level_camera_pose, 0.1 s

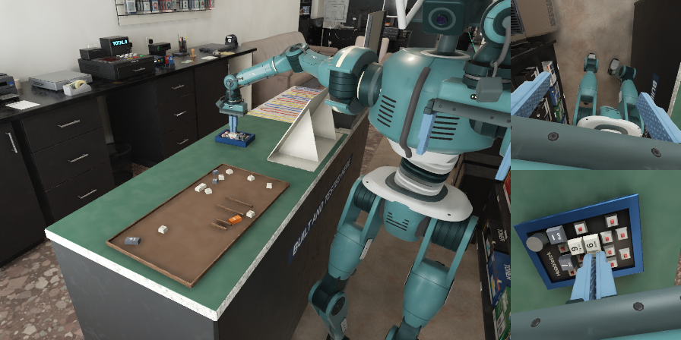R -83 540 1369, 0 100 0, -92 0 39, 4. L 341 238 494, 0 100 0, -72 0 70, 110. Base. Camera 1440, 1 48 88, 100 -2 0
R479635592500600500408500539004 L585560374500600500428500570110 B500500500

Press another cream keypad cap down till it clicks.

R479638592500600500408500539007
